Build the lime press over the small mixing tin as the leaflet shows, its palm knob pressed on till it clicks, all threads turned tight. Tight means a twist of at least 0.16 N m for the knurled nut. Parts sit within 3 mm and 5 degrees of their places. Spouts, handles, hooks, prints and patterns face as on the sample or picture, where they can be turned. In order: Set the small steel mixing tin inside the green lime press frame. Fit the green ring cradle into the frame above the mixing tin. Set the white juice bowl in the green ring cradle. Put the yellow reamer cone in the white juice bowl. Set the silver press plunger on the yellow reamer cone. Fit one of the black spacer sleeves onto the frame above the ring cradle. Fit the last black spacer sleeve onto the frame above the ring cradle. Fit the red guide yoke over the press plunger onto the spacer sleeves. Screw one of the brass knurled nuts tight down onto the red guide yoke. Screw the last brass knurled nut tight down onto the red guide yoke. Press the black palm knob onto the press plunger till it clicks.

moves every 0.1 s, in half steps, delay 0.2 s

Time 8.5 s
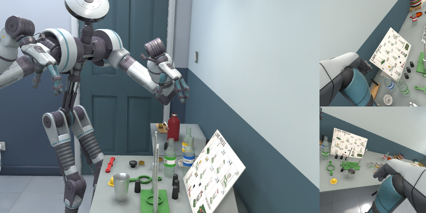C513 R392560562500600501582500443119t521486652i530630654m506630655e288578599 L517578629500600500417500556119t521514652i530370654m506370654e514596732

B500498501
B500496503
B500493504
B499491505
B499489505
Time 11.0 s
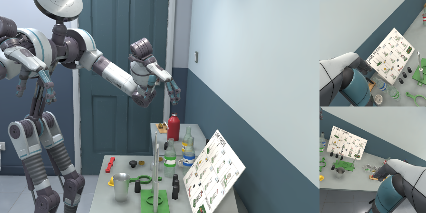C513 R395559524500600500592500460119t521486652i530630654m506630655e286578540 L505578614500600500408500539119t521514652i530370654m506370654e482596714

B497458522
B497458522
B497457523
B497457523
B497457523
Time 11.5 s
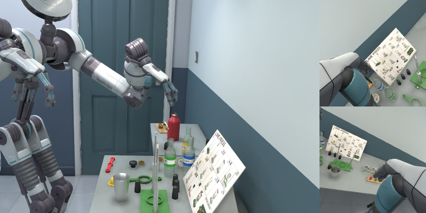C513 R399559507500600500595500468119t521486652i530630654m506630655e288578516 L501578607500600500405500531119t521514652i530370654m506370654e470596705

B497457522
B497457523
B497457523
B498457523
B498457522
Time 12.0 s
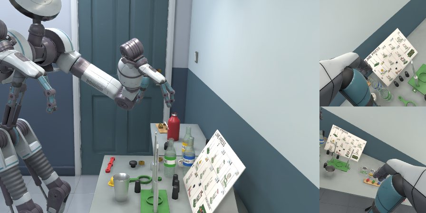C513 R404559492500600500597500476119t521486652i530630654m506630655e293578492 L498578600500600500403500523119t521514652i530370654m506370654e459596695

B497458522
B497459522
B497459522
B497460521
B497461521
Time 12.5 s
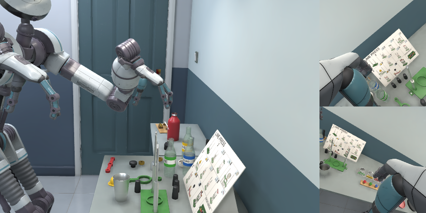C513 R410559477500600500599501484119t521486652i530630654m506630655e300578468 L495578592500600500401500515119t521514652i530370654m506370654e449596684

B497462520
B498463520
B498464519
B498465519
B497467518
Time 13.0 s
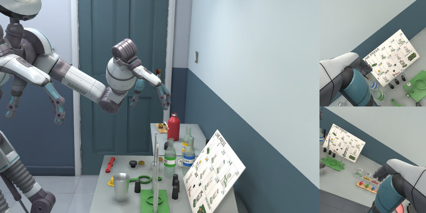C513 R417559465500600500600500491119t521486652i530630654m506630655e308578447 L493578585500600500400500508119t521514652i530370654m506370654e440596674

B497468517
B498470516
B498471515
B498473514
B498475513
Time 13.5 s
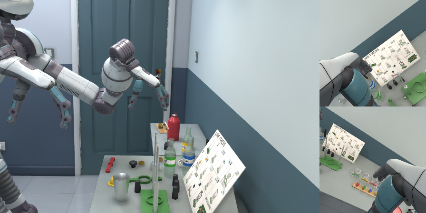C513 R423559455500600500600500497119t521486652i530630654m506630655e316578430 L492578580500600500400500502119t521514652i530370654m506370654e434596664

B498477513
B498478512
B498480511
B499482509
B499484508
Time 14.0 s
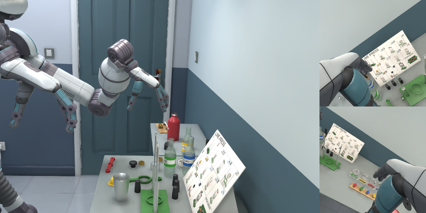C513 R428559448499600500600501502119t521486652i530630654m506630655e322578417 L492578576500600500400500498119t521514652i530370654m506370654e429596657

B499486507
B499488506
B499490505
B499493504
B500495503
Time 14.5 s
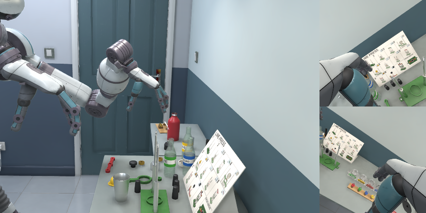C513 R432559443499600500600500505119t521486652i530630654m506630655e326578409 L491578572500600500400500495119t521514652i530370654m506370654e426596652

hold
B500499501
hold
hold
hold
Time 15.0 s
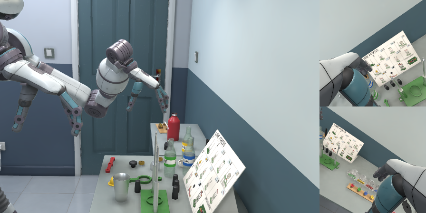C513 R433559442499600500600501505119t521486652i530630654m506630655e328578407 L491578572500600500400500494119t521514652i530370654m506370654e426596651

hold
hold
hold
hold
L493500497500504500500t500499500i500501500m500501500e500496510
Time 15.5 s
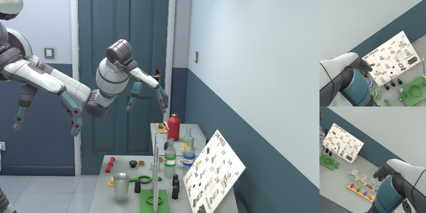C513 R433559442500600500600500505119t521486652i530630654m506630655e328578407 L491578572500600500400500494119t521514652i530370654m506370654e426596651

L485504493500510500500t500496501i500504501m500504500e500490524
L463524482500516500500t500493501i500507501m500508500e497482547
L440546472500518500500t500491501i500509501m500510500e493476566
L427564464500518500500t500490500i500510500m500511500e486488559
L425572460498520501500t500489500i500510500m500511500e476518535
L434584456498522501500t500489500i500510500m500511500e468544513
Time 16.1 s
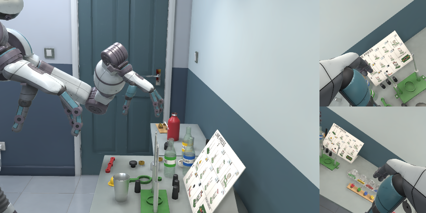C513 R433559442500600500600500505119t521486652i530630654m506630655e328578407 L484583568501600501400501503109t522507653i530378655m506377654e425593659

L449590453498522501500t500490501i500505500m500504500e466552505
L467594447498524501500t500498500i500499500e469548498
L480596445498524501500t500499500i500501500m500502500e471542494
L493600449498522501500t500494500i500505500m500503500
L498602452498520501500t500480499i500514500m500508499
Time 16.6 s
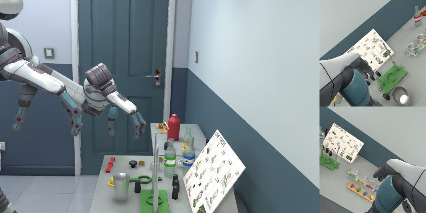C513 R433559442500600500600500505119t521486652i530630654m506630655e328578407 L470604557501600500403501522083t522492654i530389655m506389654e418601663

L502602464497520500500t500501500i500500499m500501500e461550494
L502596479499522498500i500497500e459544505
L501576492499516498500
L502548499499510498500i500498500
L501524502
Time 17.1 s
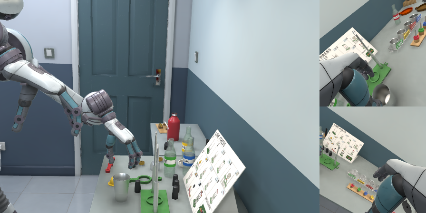C513 R433560442499600500600501505119t521486652i530630654m506630655e328578407 L469630546500600500409500541075t522488654i530394654m506393654e410612662

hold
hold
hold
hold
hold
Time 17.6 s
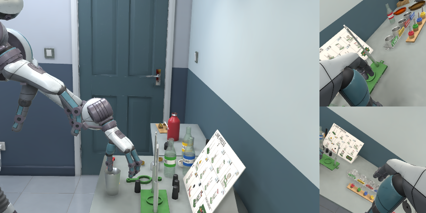C513 R433559442500600500600500505119t521486652i530630654m506630655e328578407 L469636546501600500411501545081t522493653i530392655m506392654e407614663

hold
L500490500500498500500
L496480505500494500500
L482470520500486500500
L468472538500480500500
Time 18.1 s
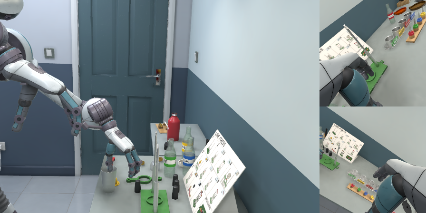C513 R433559442500600500600500505119t521486652i530630654m506630655e328578407 L469636546501600500410501544081t522493653i530392655m506392654e407614663

L451484555500478500500
L443500565501478502500e462512547
L447516563501480502500e458514548
L457524550501482502500e460514536
L474530529501486502500e470516519
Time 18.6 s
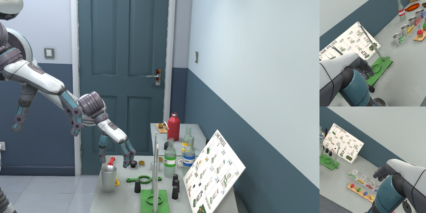C513 R433559442500600500600500505119t521486652i530630654m506630655e328578407 L460631557501600499404501529081t522493653i530392655m506392654e402616669

L491524509
L500516500
hold
hold
hold
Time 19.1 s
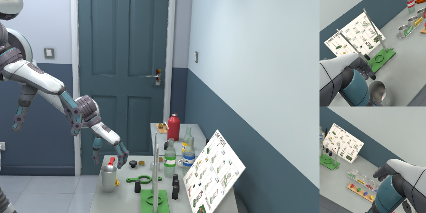C513 R433559442500600500600500505119t521486652i530630654m506630655e328578407 L454636563500600499402500520081t522493653i530392655m506392654e395619674

L500514500
L500528500
L500544500
L500550500t500499500i500502500m500502500
L498546501t499500500i500501500m499500500
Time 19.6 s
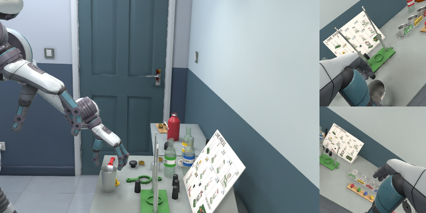C513 R433559442500600500600500505119t521486652i530630654m506630655e328578407 L454639563500600500402500520081t522493653i530392655m506392654e394620674

L500532500t500491500i500506500m500503500
L500516500t500499500i500502500m500501500
Lt500497500i500502500m500503500
Lt500491500i500507500m500505500
Lt500499500i500500501m500501500
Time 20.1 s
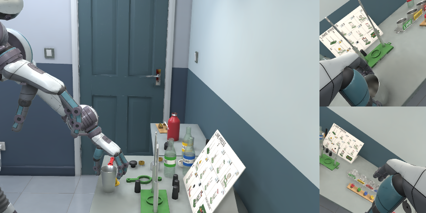C513 R433559442500600500600500505119t521486652i530630654m506630655e328578407 L454649563500600500402500520073t521488654i530396655m506394654e390623675

Li500501500m500501500
Lt500501500i500502500m500503500
Lt500496500i500507500m500507500
Lt500491500i500505500m500510500
Lt500496500i500505500m500505500
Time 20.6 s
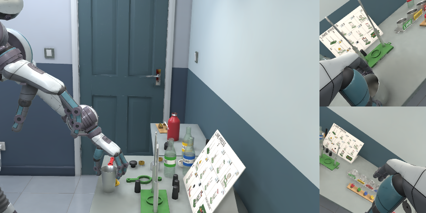C513 R433559442500600500600500505119t521486652i530630654m506630655e328578407 L454649563500600500402500520069t521487654i530398655m506397654e390623675

Lt500501500i500501500m500501500
Lt500493499i500507499m500502499
Lt501483497i500511498m500505498
Lt502476496i500515497m500507498
hold
Lt502476496i499517497m501509499
hold
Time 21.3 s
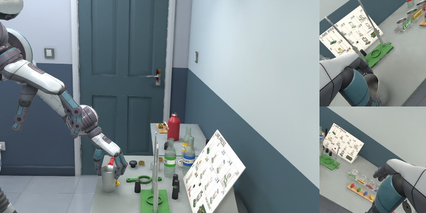C513 R433559442500600500600500505119t521486652i530630654m506630655e328578407 L454649563500600500402500520056t521481653i530405654m505405654e390623675

hold
L500486500e510492500
L501472494t501477496i500515497m500507498e518490494
L511464470t501478497i500515498e531494468
L518466440t501479497i500514498e543498437
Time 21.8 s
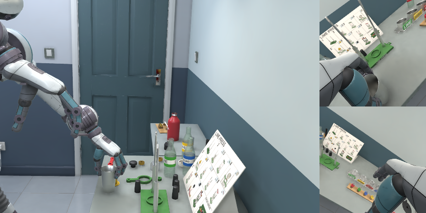C513 R433559442500600500600500505119t521486652i530630654m506630655e328578407 L454648563500600500402500520055t522481653i530406654m506405654e390623675

L532468418e554498414
L546474410t501480497i499513498e557494408
L566478423t501481497m501506499e556486418
L585476444i499512498e554474434
L599476466t501482497e548468453
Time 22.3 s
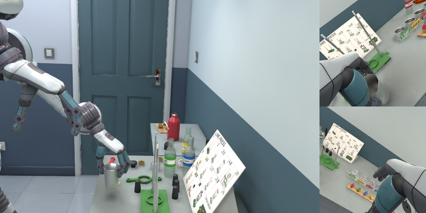C513 R433559442499600500600501505119t521486652i530630654m506630655e328578407 L459640551500600500402500520055t522481653i530406655m505405654e401621660

L605478481e542464465
L607480495e539464475
L608480499e538464478
L604484501t501481497i500513498e535466477
L594488501e529470479
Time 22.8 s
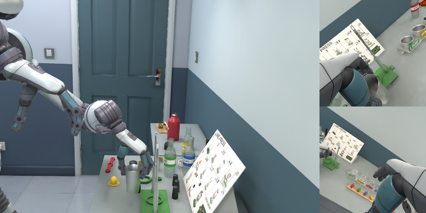C513 R433559442500600500600500505119t521486652i530630654m506630655e328578407 L484634539499600500402499520055t522481653i530406655m506405654e414613647

L561504503e515484487
L525520504
L505518504
hold
hold
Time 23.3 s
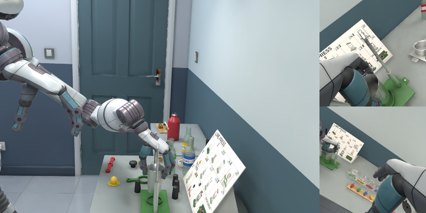C513 R433560442499600500600501505119t521486652i530630654m506630655e328578407 L503634539499600500402499520055t522481653i531406655m506405654e420607642

hold
L500514500502500499500
L500526497503500498500
L499534498
L500528500
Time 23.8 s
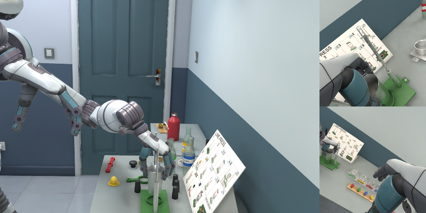C513 R433559442500600500600500505119t521486652i530630654m506630655e328578407 L503635540500600500402500520055t522481653i531406655m506405654e419608642

L501520502
L500514500
L500512500
L500512500
L500510500
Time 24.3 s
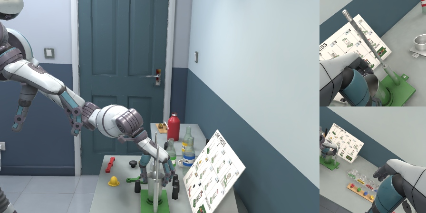C513 R433559442500600500600500505119t521486652i530630654m506630655e328578407 L503642539501600501402501520055t522481653i531406655m506405654e417611642

L500510500
L500508500
hold
hold
L500502500501500502500t501485499i499510499m500505499
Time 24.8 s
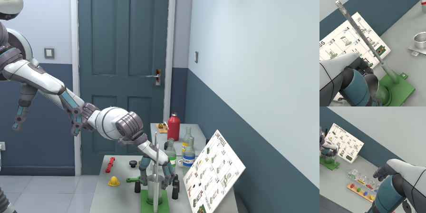C513 R433559442500600500600500505119t521486652i530630654m506630655e328578407 L503645539501600501402501520055t522481653i531406655m506405654e417612641

Lt500495500i500503500m500502500
L500500500t500501500i500499500m500499500
hold
Li500499500m500499500
Lt500501500i500499500m500499500
Lt500502500i500497500m500497500
Lt500504500i500496500m500496500
Lt500503500i500497500
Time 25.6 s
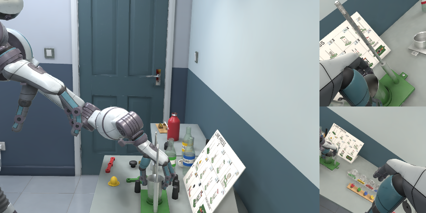C513 R433559442500600500600500505119t521486652i530630654m506630655e328578407 L503645539501600502402500520060t522484653i531404655m506403655e417611641

Lt500501500i500498500
Lt500499500
Lt500498500i499499500
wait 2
L500486500t500503500i500496500m500496500
L500470500t500506500i500493500m500493500e511486505
L500450500i500494500e518478504
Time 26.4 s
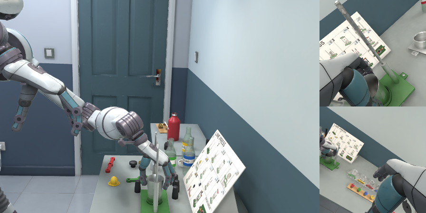C513 R433559442500600500600500505119t521486652i530630654m506630655e328578407 L503645539501600502402500520065t522485653i530400655m506400655e417611641

L500436500500502500500e520474503
L500416500500510500500e525466507
L500404500500520500500e528458515
L495400504500530500500e528454522
L487404509498534501500t500502500i500499500m500499500e524456530
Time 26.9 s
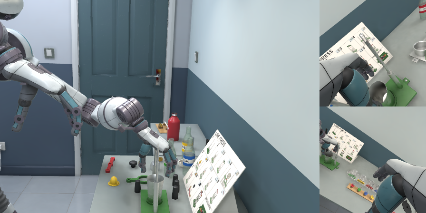C513 R433559442500600500600500505119t521486652i530630654m506630655e328578407 L503629539501600501403501524077t521490653i530393655m506393655e421606642

L468426523498536501500t500503500i500497500m500497500
L445458537500536503500t500503500
L426496551501534502500
L413520557498532501500
L413542565500532503500
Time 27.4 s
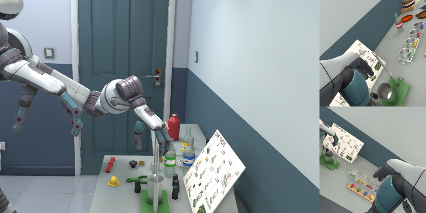C513 R433560442500600500600500505119t521486652i530630654m506630655e328578407 L495611545502600501415501552082t521493653i530391655m506391655e424598652

L424548569500532503500
L444554577500534503500
L467558585500536503500
L502556592500536503500
L530552594500534503500
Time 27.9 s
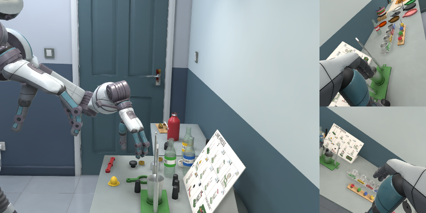C513 R433559442500600500600500505119t521486652i530630654m506630655e328578407 L477621562502600501433501575083t521494653i530390655m506390655e410604675

L550554590500532503500
L556560581500530503500
L551572564500530503500
L539586548500532500500
L521596526500532500500e501512487
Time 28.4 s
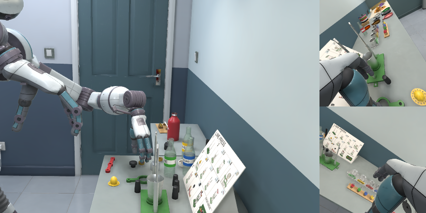C513 R433559442500600500600500505119t521486652i530630654m506630655e328578407 L486635584501600500458501591083t521494653i530390655m506390655e402601690

L508596511500528500500
L501574502502518499500
L499550498502510499500
L499520498
L498508501
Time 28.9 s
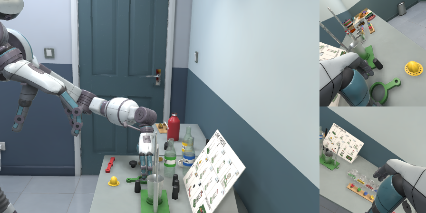C513 R433559442500600500600500505119t521486652i530630654m506630655e328578407 L490657589501600500480500598083t521494653i530390655m506390655e402604687

hold
hold
L499512498497500500500
L499524498496500501500t500498500i500501500m500502500
L499530498t500499500i500499500m500501500
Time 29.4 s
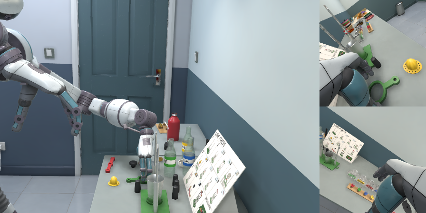C513 R433559442500600500600500505119t521486652i530630654m506630655e328578407 L490659589501600500481500598083t521494653i530390655m506390655e401605686

L501524502t500495500i500503500m500502500
L501516502t500499500i500501500
L500508500t500496500i500504500m500505500
Lt500494500i500506500m500508500
Lt500490500i500510500m500510500
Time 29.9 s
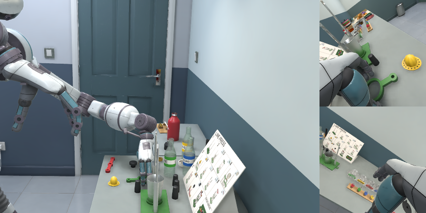C513 R433559442500600500600500505119t521486652i530630654m506630655e328578407 L490664589501600498481502598079t522491653i530392655m506392655e400607685

Lt500488500i500511500m500511500
Lt500488500i500511500m500510500
Lt500489500i500505500m500499500
Lt500499500i500501500m500501500
L500502500t500490499i500505499m500503499
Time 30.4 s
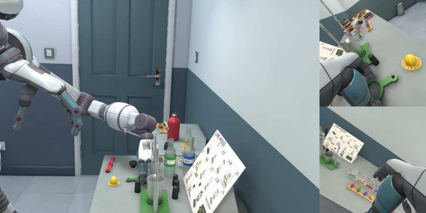C513 R433559442500600500600500505119t521486652i530630654m506630655e328578407 L490664589501600499481501598060t521485653i530405655m506405655e400607685

L500490500t501483498i500512498m500508498
L500470500499498498500t502478497i500514497m500508498
L502436499499486498500
L500408500499474498500t501477497i499515498m500509499
L497390500498466501500m501509498
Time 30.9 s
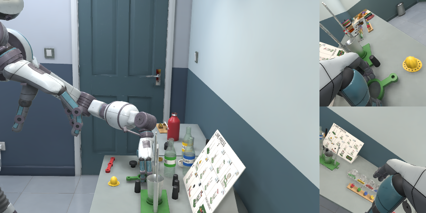C513 R433559442499600500600500505119t521486652i530630654m506630655e328578407 L490660589501600499479502598058t522484653i530406654m506405654e400607686

L497384500498464501500e505464531
L500384500500464500500
L502384499500464500500
L500386497500466500500
L500386493500466500500
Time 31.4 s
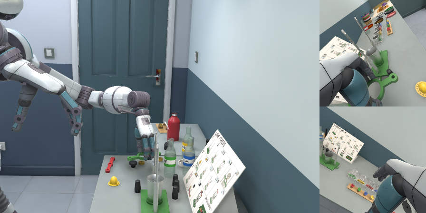C513 R433559442500600500600500505119t521486652i530630654m506630655e328578407 L490635589502600498454502589058t522484653i530406655m506406655e401599693

L502386486500466500500
L505390479501464502500
L509400471501464502500
L512410462500462500500
L514424451500462500500
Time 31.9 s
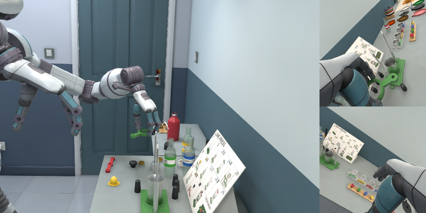C513 R433559442500600500600500505119t521486652i530630654m506630655e328578407 L490604586502600499426502568058t522484653i530406655m506406655e408591692

L516438444500462500500
L522450428502464499500e562472421
L526458413502464499500e564470404
L528466399502464499500e564472390
L529478393500464500500e557476380
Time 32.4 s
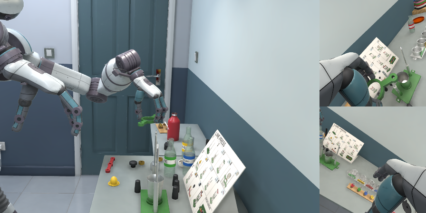C513 R433559442499600500600501505119t521486652i530630654m506630655e328578407 L495587571502600499408502540058t522484653i530406655m506406655e422584678

L529492393501464502500e549474383
L528502399502466499500e546450403
L524520416502466499500e539438430
L518532440502468499500e526454447
L509538469500478500500e510488466
